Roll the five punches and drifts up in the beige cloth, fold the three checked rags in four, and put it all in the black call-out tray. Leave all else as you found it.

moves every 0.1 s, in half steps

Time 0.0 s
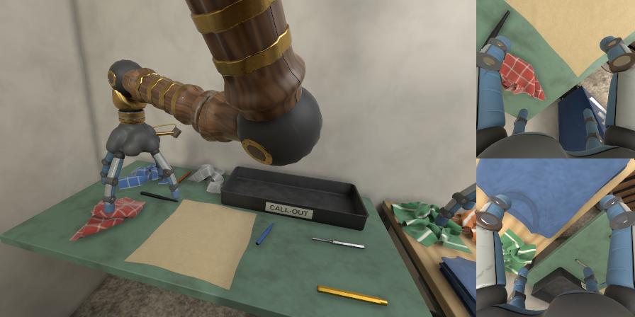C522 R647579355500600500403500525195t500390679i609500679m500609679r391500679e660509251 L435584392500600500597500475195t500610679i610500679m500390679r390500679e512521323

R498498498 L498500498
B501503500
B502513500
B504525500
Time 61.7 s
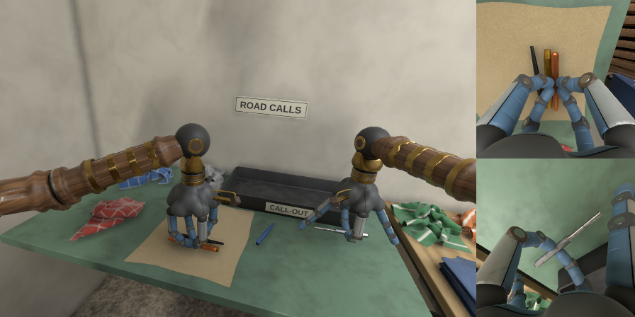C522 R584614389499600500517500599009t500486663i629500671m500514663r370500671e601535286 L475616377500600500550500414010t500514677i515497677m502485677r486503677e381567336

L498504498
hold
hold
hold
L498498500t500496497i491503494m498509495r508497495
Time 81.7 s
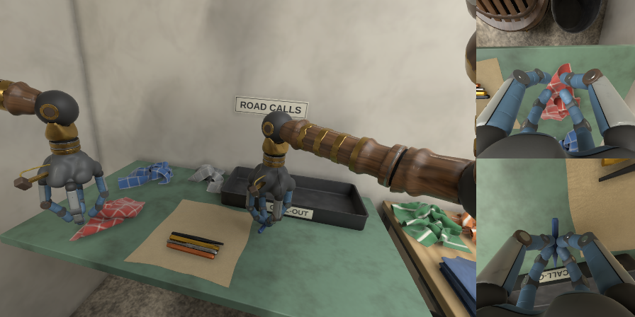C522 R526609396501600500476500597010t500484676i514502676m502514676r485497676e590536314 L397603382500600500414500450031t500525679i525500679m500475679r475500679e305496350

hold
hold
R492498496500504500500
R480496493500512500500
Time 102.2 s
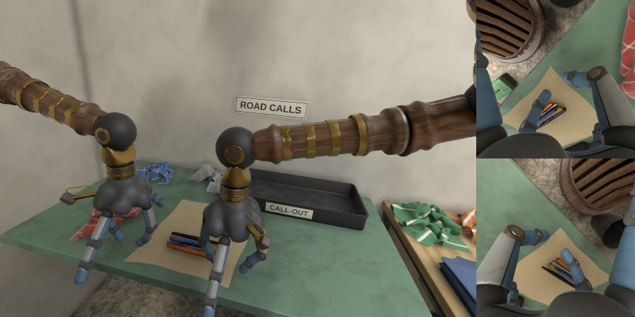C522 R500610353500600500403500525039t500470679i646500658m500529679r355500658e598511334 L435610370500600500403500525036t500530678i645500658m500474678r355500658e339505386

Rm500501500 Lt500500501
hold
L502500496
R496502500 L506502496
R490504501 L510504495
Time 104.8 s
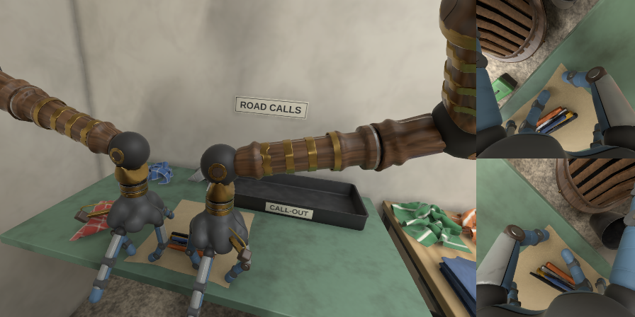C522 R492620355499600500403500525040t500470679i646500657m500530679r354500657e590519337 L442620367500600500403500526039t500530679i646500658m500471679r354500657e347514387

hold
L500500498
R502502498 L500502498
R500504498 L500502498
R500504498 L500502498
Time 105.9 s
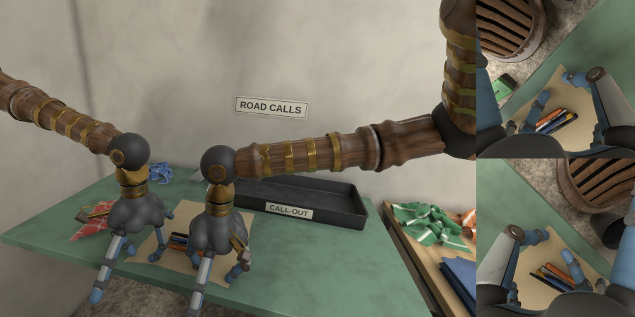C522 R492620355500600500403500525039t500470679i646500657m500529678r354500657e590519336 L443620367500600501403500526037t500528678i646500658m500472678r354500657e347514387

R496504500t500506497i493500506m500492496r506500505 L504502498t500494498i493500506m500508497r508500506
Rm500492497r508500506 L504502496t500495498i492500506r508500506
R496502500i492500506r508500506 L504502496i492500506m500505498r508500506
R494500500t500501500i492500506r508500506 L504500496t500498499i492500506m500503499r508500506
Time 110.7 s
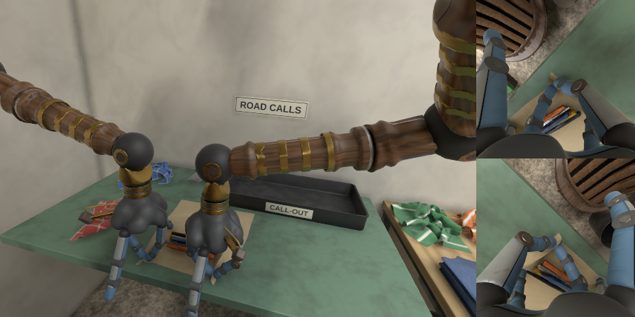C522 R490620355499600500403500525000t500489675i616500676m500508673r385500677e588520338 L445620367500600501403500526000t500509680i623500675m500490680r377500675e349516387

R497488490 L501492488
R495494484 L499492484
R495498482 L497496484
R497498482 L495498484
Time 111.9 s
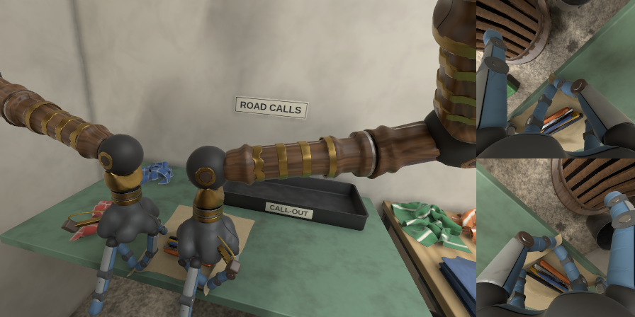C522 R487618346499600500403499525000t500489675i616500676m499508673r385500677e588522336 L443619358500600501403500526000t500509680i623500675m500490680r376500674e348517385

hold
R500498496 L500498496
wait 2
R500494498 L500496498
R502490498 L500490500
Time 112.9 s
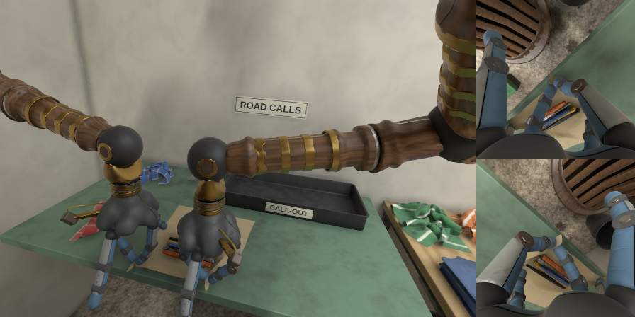C522 R488614346499600500403500525000t500489675i616500676m499508673r385500677e589520337 L443614358500600501403500526000t500509680i623500675m500490680r376500674e347515386

R502478506 L503478510
R503478510 L503478512
R505480514 L503480514
R505480514 L505480514
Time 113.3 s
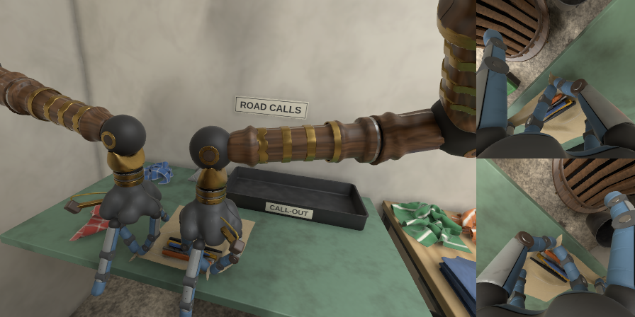C522 R488609349499600500403499525000t500489675i616500676m499508673r385500677e590518338 L443609362500600500403500526000t500509680i623500675m500490680r376500674e347512388

R505482516 L505482516
R505484518 L505484518
R507488518 L505488518
R507490520 L507490520
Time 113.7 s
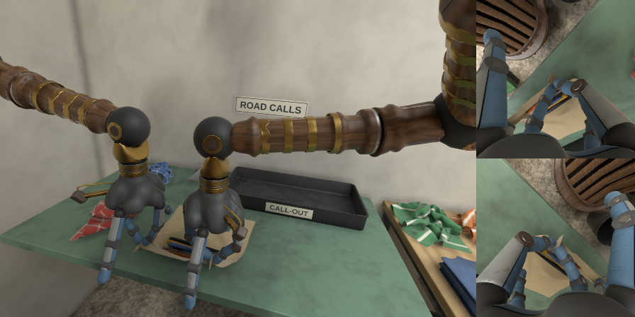C522 R490606353499600500403500525000t500489675i616500676m499508673r385500677e591516339 L445606366500600500403500526000t500509680i623500675m500490680r376500674e347510390

R507492522 L507492522
R507492522 L505494522
R507494522 L507494522
R507494522 L507494522
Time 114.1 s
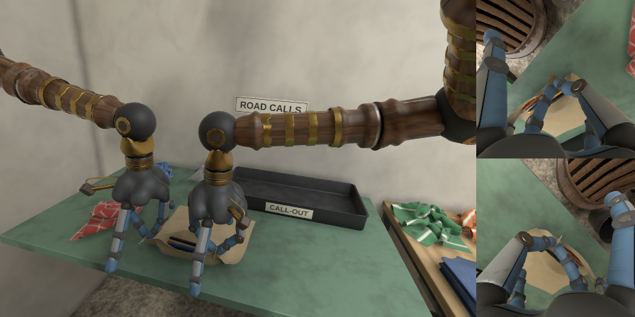C522 R491605358499600500403500525000t500489675i616500676m499508673r385500677e591513340 L446605371500600500403500526000t500509680i623500675m500490680r376500674e348508391

R507496520 L507496522
R507498522 L507498522
R507502522 L507502522
R507506522 L505506522
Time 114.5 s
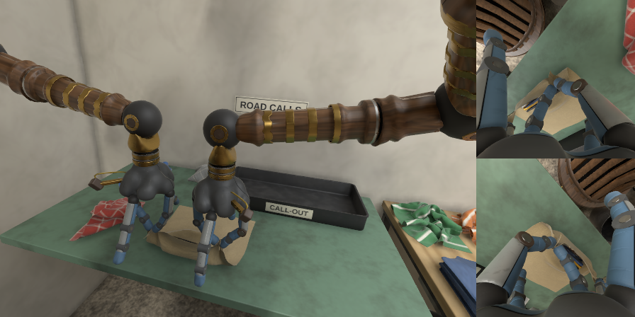C522 R492605364500600500403500525000t500489675i616500676m499508673r385500677e591512341 L447605377500600500403500526000t500509680i623500675m500490680r376500674e349507392

R507506520 L505506520
R507508520 L507506520
R507510520 L507510520
R505510520e496494508 L505512520
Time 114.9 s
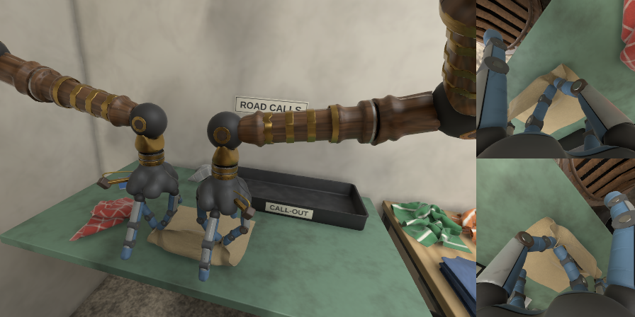C522 R494607369500600500403500525000t500489675i616500676m499508673r385500677e591512341 L449607382500600500403500526000t500509680i623500675m500490680r376500674e350507393

R505512518 L505512518
R505514516 L505514516
R505518514 L503518514
R503516512 L503518512
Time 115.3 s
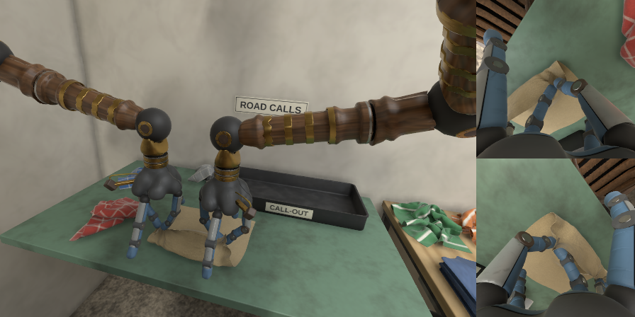C522 R495610373500600500403500525000t500489675i616500676m499508673r385500677e590512342 L450610386500600500403500526000t500509680i623500675m500490680r376500674e351507393

R504514508 L504514508
R502510504 L502508504
L500504502
R500500500
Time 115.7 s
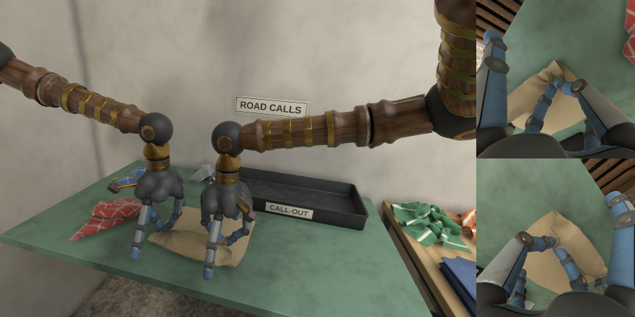C522 R495613375499600500403500525000t500489675i616500676m499508673r385500677e590513342 L450613387500600500403500526000t500509680i623500675m500490680r376500674e352508393

hold
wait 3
R502500500 L500500500
R504504502 L502502504
R504506504 L502504506
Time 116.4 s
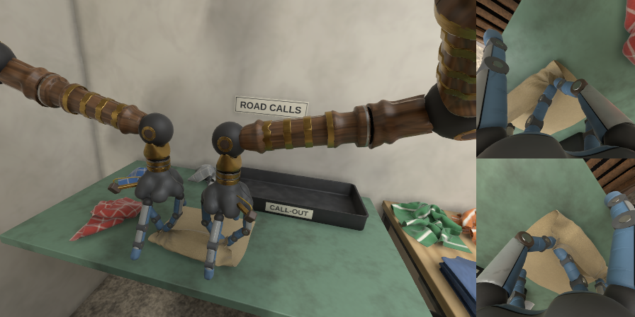C522 R496613376500600500403500525000t500489675i616500676m499508673r385500677e590513342 L450613388500600500403500526000t500509680i623500675m500490680r376500674e352509393

R506508508 L502504508
R506508508 L502506508
R504508508 L502508508
R504510508 L502508508
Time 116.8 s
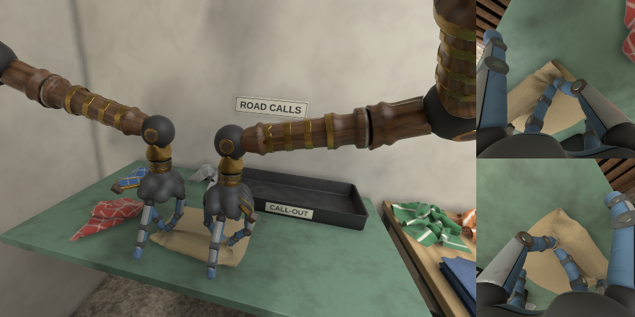C522 R497615378500600500403500525000t500489675i616500676m499508673r385500677e589513342 L451615390500600500403500526000t500509680i623500675m500490680r376500674e353509393

R504512508 L502510508
R502512506 L502510508
R502510506 L502510506
R502508504 L502510504
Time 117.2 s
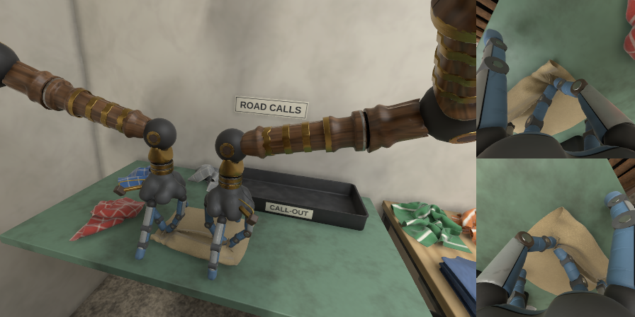C522 R497618380499600500403500525000t500489675i616500676m499508673r385500677e588514342 L451618393500600500403500526000t500509680i623500675m500490680r376500674e354510393

R502506502 L502506502
hold
L500500498
hold
hold
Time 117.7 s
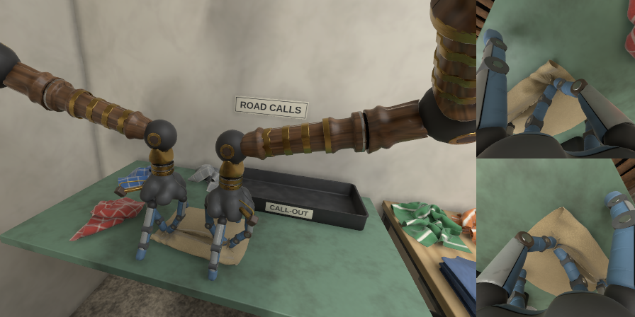C522 R497619380499600500403500525000t500489675i616500676m499508673r385500677e588515342 L451618393500600500403500526000t500509680i623500675m500490680r376500674e354510393

Li506500497
Rt500502499i508500497m501498498r492500496 Lt500491494m500514491
Rt500495502i520500489m501506503r480500489 Lt500503497i512500492m500500496r487500491
Rt500491504i523500486m501512505r479500488 Lt500513500i515500489m500491499r479500484
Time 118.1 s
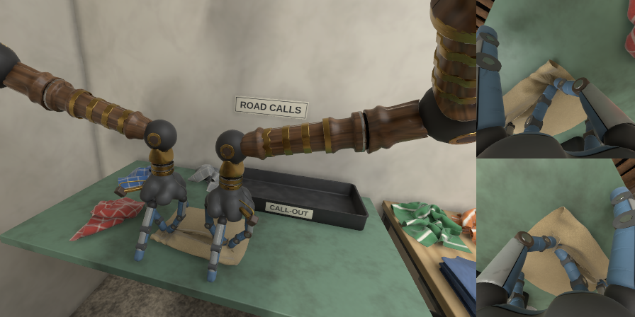C522 R497619380499600500403500525003t500487676i628500671m500510674r373500671e588515342 L451618393500600500403500526001t500510678i631500670m501490678r372500672e354510393

Rt500490504i519500487m500513506r484500490 Lt500512500m500489500
Ri514500489m500509504r485500489 Lt500510501m499488502r486500489
Rt500498501 Lt500503500i508500493m499494501
Rm500501500 Lr492500493
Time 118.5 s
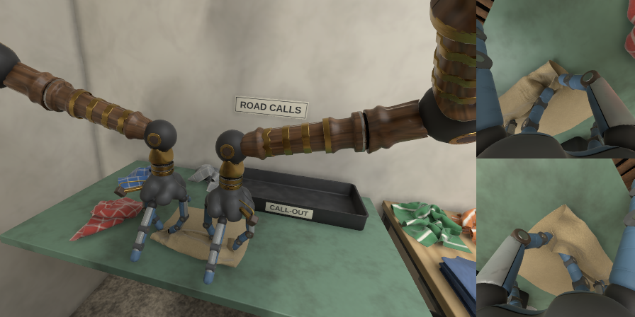C522 R497619380500600500403500525022t500479679i645500658m500521679r356500659e588514342 L451618393500600500403500526022t500521679i643500661m500480678r357500660e354510393

Lr496500496
hold
hold
R502498506 L502500504
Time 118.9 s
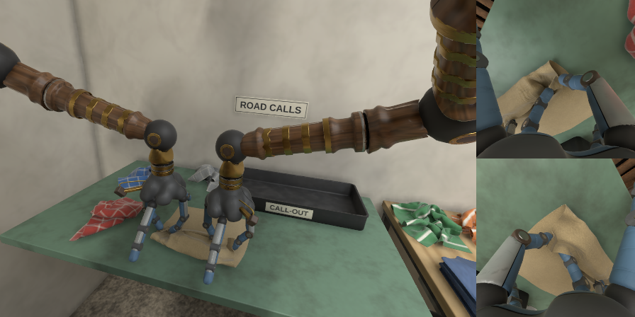C522 R497619380499600500403500525022t500479679i645500658m500521679r354500658e588514342 L451618393500600500403500526022t500521679i646500658m500480678r354500658e354510393

R505498514 L503498512m501498501
R511494523 L505496522
R514490529t500497500m500503500 L504492528t500502500m500496501
R519482521t500493500m500507500 L497482526t500506500m500493500
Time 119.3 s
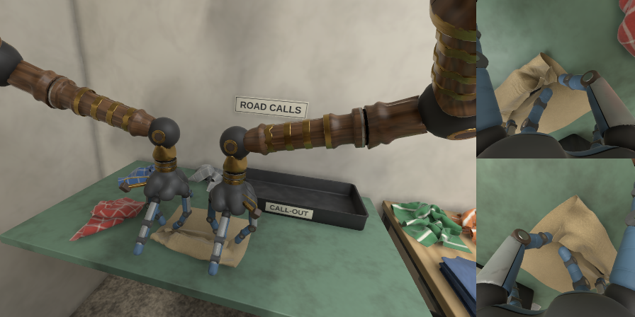C522 R500618386500600500403500525024t500478679i645500658m500522679r354500658e588513343 L452617398500600500403500526026t500522679i646500658m500477679r354500657e355509394

R524474509 L487474519m500494500
R524468501e520474499 L479470513
R524466499 L477468509
R524466497 L477468509
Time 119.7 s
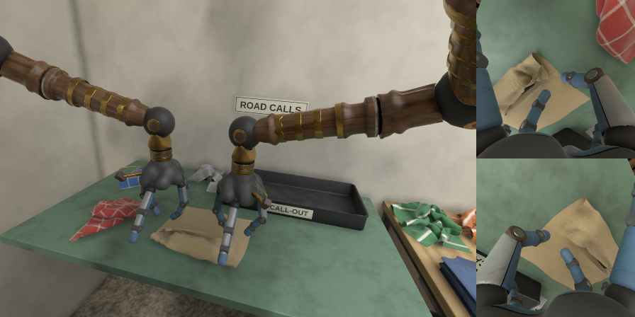C522 R504612387499600500403499525035t500472679i645500658m500527679r354500658e593508342 L448612401500600501403500526035t500527679i646500658m500472679r354500657e351505394

R524468495 L477468509e484470503
R524468493 L478468507
R524470495 L478470507
R518476495 L484476505
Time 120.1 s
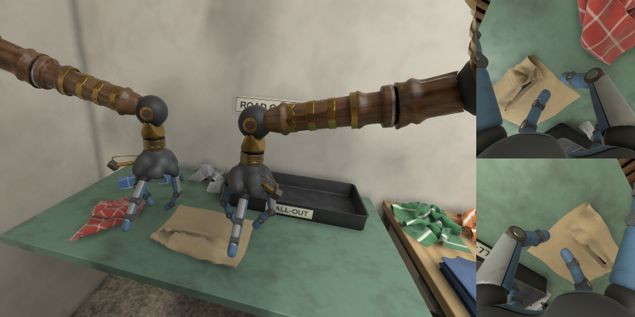C522 R510604386499600500403499525036t500472679i646500658m500528679r354500658e598503340 L443604404500600501403500526036t500527679i646500658m500472679r354500657e346498394

R512484495 L488482503
R506492496
R502496498 L498498498
hold
L500498498
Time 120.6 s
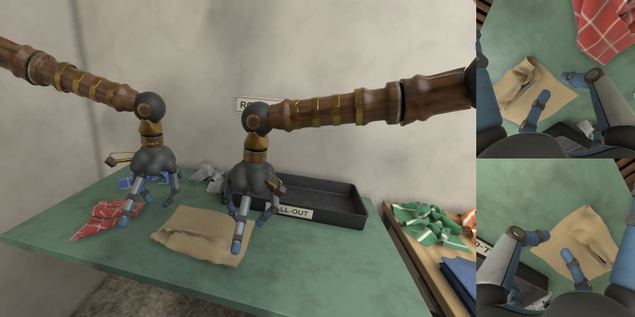C522 R512603386499600500403500525036t500472679i646500658m500528679r354500658e600502339 L441603404500600500403500526036t500527679i646500658m500472679r354500657e344497394

R500500500t500499500m500501500 Lt500501500m500499500
R500498508 L508498506
R499498520 L515498517
R498500536 L522498529
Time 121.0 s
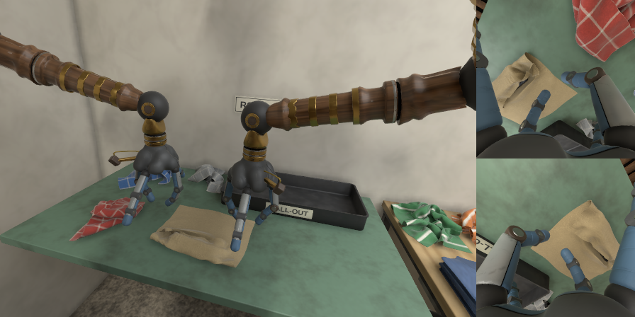C522 R511603389500600500403500525037t500471679i646500658m500528679r354500658e599501340 L444603407500600500403500526037t500528679i646500658m500471679r354500657e346497395

R497500548 L530498538
R497498552 L534500542
R495498552e476494531 L534498542
R495498550e476492531 L534498540
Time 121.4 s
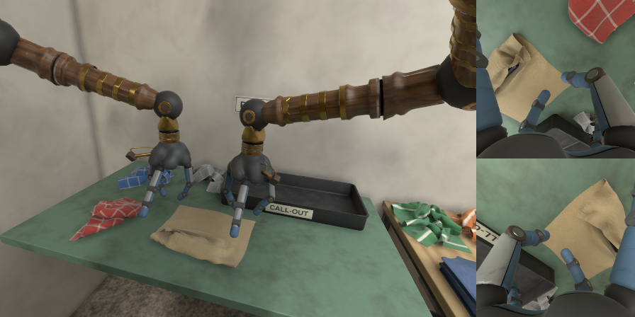C522 R510603401499600499403500525038t500471679i646500658m500529679r354500658e594501345 L451603417500600500403500526037t500528679i646500658m500471679r354500657e353498399

R497498550 L534498540
R497504546 L532504540
R498514540 L530512538e541504516
R498528528 L522528527
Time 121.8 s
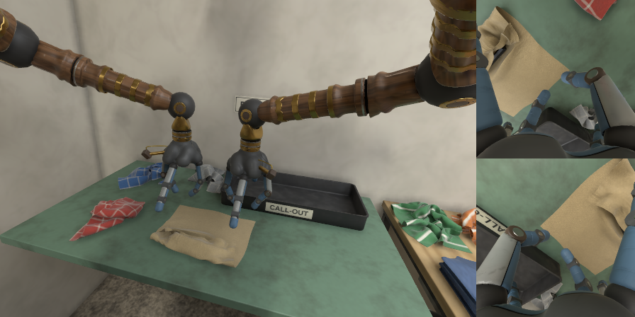C522 R510605411499600499403500525038t500471679i646500658m500529679r354500658e589501350 L458605426500600500403500526037t500528679i646500658m500471679r354500657e362498402

R499540514 L513540515
R498538504 L506538504
R498526498 L500526500
R500512498 L498512498
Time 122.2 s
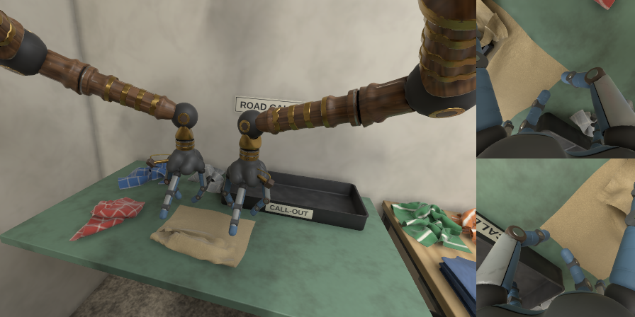C522 R510613413499600499403500525038t500471679i646500658m500529679r354500658e586505351 L459612427500600500403500526037t500528679i646500658m500471679r354500657e365502402

hold
hold
R502504498 L502502498
R502508498 L502508498
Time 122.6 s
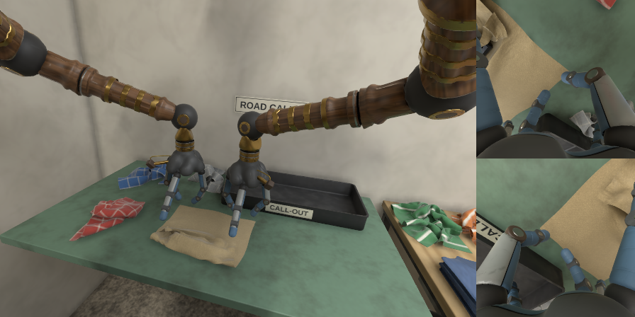C522 R510613413499600500403500525038t500471679i646500658m500529679r354500658e586506351 L459613427500600500403500526037t500528679i646500658m500471679r354500657e365503402

R502514496 L502516498
R502518496e492506504 L504520498
R502522496e490506503 L504520498500498500500
R502520496 L502520498
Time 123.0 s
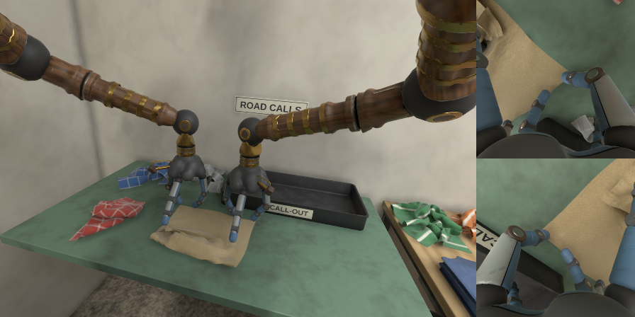C522 R510617413500600500403500525038t500471679i646500658m500529679r354500658e585507351 L460617427500600500403500525037t500528679i646500658m500471679r354500657e367505401

R502516496 L500516498
R502510498502500498500 L500510498
hold
R498500498500500500500 L500500498
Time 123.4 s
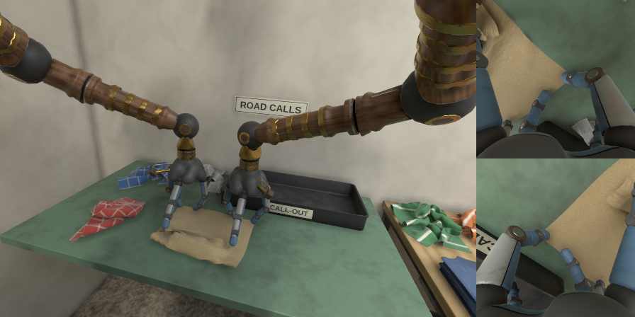C522 R511620413500600500403500525038t500471679i646500658m500529679r354500658e584509350 L460620427500600500403500525037t500528679i646500658m500471679r354500657e368507401

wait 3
R500500498 L500500498
R500502498 L500502498
L500504498
Lt500501500
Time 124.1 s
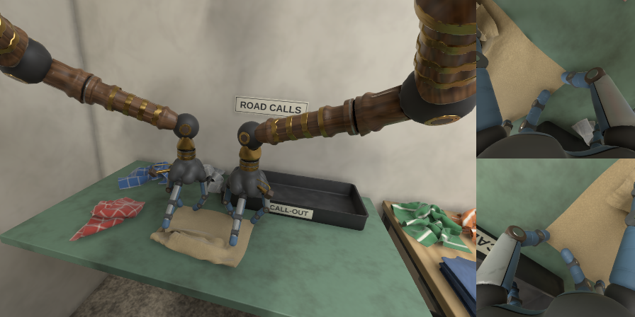C522 R511620413500600500403500525037t500472679i646500658m500528679r354500658e584509350 L460620427500600500403500525037t500528679i646500658m500472679r354500657e368507401

R500502498
Lm499499500
Lt500501500
hold
Rt500501500m500498500 Lt500499500m499501500
R498502498t500503499i499500501m500496499r501500501 L502502498t500498499i499500501m500504499r502500502
R496502498t500506497i494500505m500491496r505500504 Lt500494498i493500506m500508497r507500506
R496502498t500506497i492500506r507500506 L502502496m500508497
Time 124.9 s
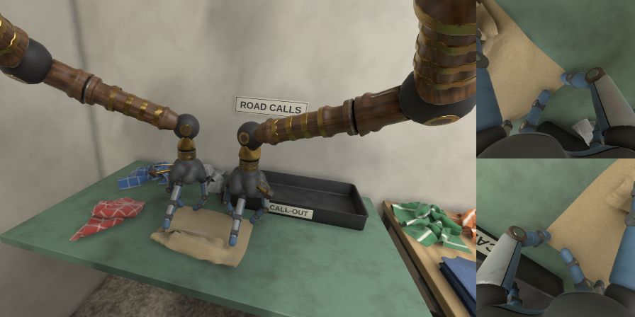C522 R510620413500600500403500525034t500474678i645500658m500527678r355500658e584509350 L460620427500600500403500525034t500527678i645500658m500473678r355500658e369508401

R496502498i492500506m500493497r508500506 L504502496i492500506r508500506
R496500498i492500506m500497499r508500506 Lt500498500i492500506r508500506
R496500500t500499501i492500505m500501501r508500506 L504500496t500500501i492500506m500500501r508500506
Rt500499503i509500493m500503504r491500493 L504500496t500503502i509500493m500495503r491500493
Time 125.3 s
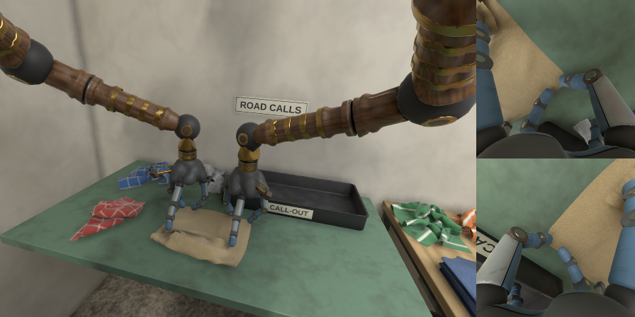C522 R509621413500600500403500525021t500479676i634500666m500519675r365500666e583509351 L461621427500600500403500525022t500521676i635500667m500480676r365500666e369508401

R496498498 L504500496t500500502m500498503
R496500498t500500503m500500503 L504500496t500499502i511500491m500500502
R496504500t500502501m500498501 L504502496m500502502
Rt500501500i501500500m500498500r499500499 Lt500497501m500503501
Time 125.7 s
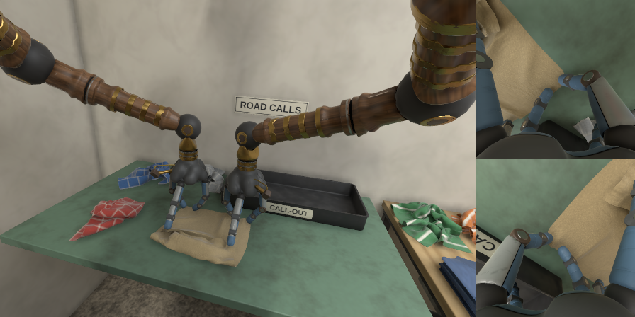C522 R509620413500600500403500525020t500480678i645500658m500519678r355500658e582509351 L462620427500600500403499525021t500520678i645500658m500480678r354500658e370508401

R498504498t500504498i495500505m500494497r503500502 Lt500498499m500502499r501500500
Rt500505498i492500506m500493497r508500507 Lt500495498i497500503m500507497r504500503
Ri492500506m500494497 Lt500495497i492500507m500507496r508500506
Ri492500506r508500506 Lt500496499i490500508r508500506
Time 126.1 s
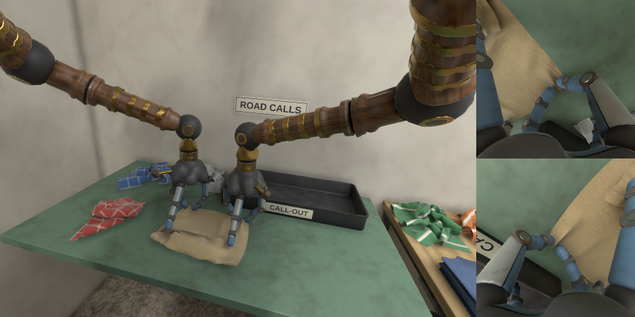C522 R509621413500600500403500525010t500484676i640500663m500514676r359500662e582510351 L462621427500600500403500525012t500516677i644500659m500484676r357500660e370508401

Ri492500506m500498499r508500506 Li491500507r508500506
Rt500495503i506500495m500506504r498500499 Lt500501501i493500505m500500501r508500506
R500500498t500499503i511500491m500503504r489500491 Lt500503503i510500491m500495504r491500493
Rm500502504 Lt500501503m500497504
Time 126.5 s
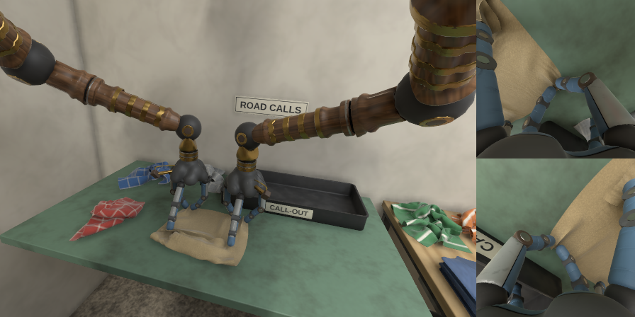C522 R508621413500600500403500525009t500485677i640500663m500514677r362500664e582510351 L462621427500600500403500525007t500514676i635500667m500487676r365500666e370508401

Rt500501502m500499502 Lt500500503i511500491m500499503
Rt500502501m500498501 Lt500498502m500501502
Rt500503501m500497501 Lt500497501m500503501
Rt500503501m500497501 Lt500496501m500504501
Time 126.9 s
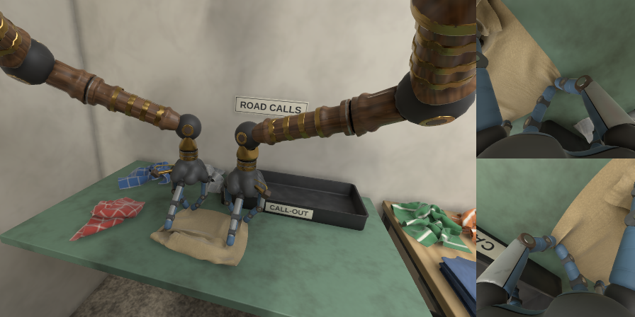C522 R509620413500600500403500525003t500489678i646500658m500511678r355500658e582509351 L462620427500600500403500525004t500511678i646500657m500487678r355500658e370508401

Rt500503501m500497501 Lt500496501m500504501
Rt500504501m500496501 Lt500496501m500504501
Rt500501499m500499499 Lt500498499m500502499
Rt500505497i498500502m500493496r502500502 Lt500494497i497500502m500508496r502500502
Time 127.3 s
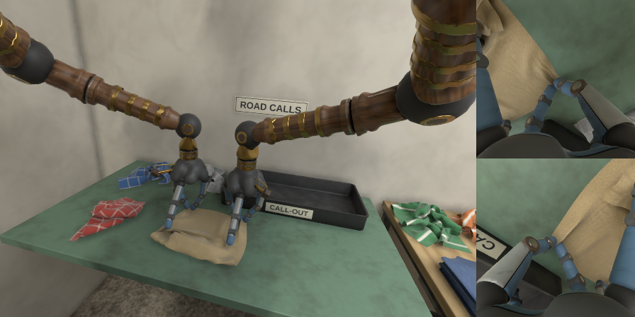C522 R509620413500600500403500525000t500490680i646500658m500510680r354500658e582509351 L462620427500600500403500525000t500509681i646500658m500489680r354500658e370508401

Rt500509495i492500506m500488493r507500506 Lt500490495i493500506m500513493r508500506
Li492500506
Ri492500506r508500507 Li492500506r508500506
Ri492500506r508500506 Li492500506r508500506
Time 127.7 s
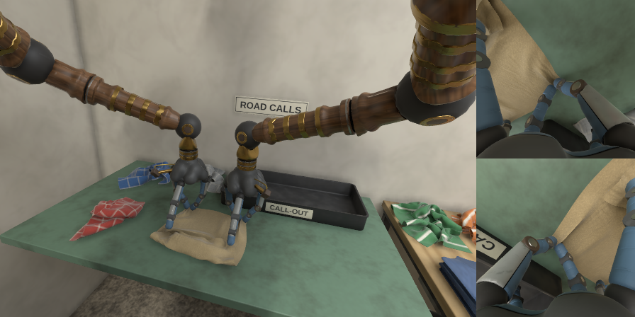C522 R509620413500600500403500525000t500491680i638500663m500510679r361500664e582509351 L462620427500600500403500525000t500508680i638500664m500489680r362500663e370508401

Ri492500505r508500506 Li492500505r508500505
Ri492500505r507500505 Li492500505r508500505
Rt500511494i492500505m500484491 Lt500488493i492500505m500517491r508500505
Rt500514492i493500504m500479488 Lt500485491i492500505m500522487r507500504
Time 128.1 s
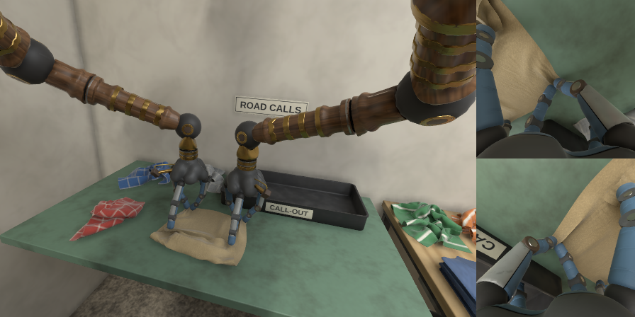C522 R509620413500600500403500525000t500491680i630500669m500510680r371500671e582509351 L462620427500600500403500525000t500508680i630500669m500489680r370500669e370508401

Ri493500504 Li492500505r507500504
Rt500515491i493500504m500479487 Li491500504r507500504
Ri494500503 Li492500504r506500503
Ri494500503r499500499 Lr506500503
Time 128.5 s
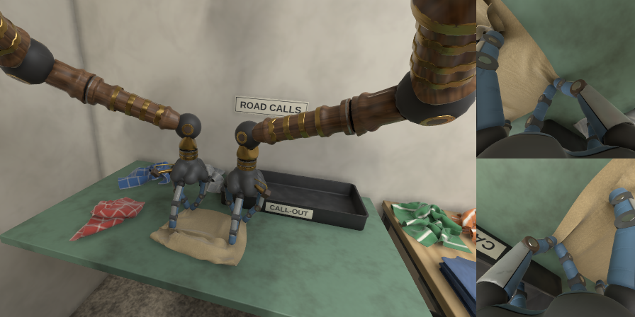C522 R508620413500600500403500525000t500490680i621500674m500509680r372500672e582509351 L462620427500600500403500525000t500508680i619500675m500489680r379500674e370508401

Ri495500503 Lr505500503
Li498500501
hold
hold
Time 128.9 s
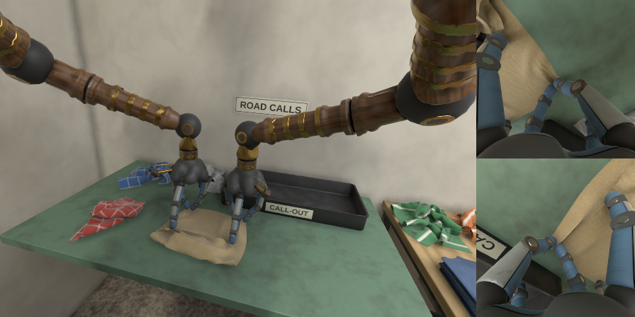C522 R508620413500600500403500525000t500490680i616500677m500509680r376500674e582509351 L462620427500600500403500525000t500508680i616500677m500489680r384500677e370508401

hold
R500500498 L500502498
R502492498 L498494498
R502480498 L498482496
R500468496 L498468494
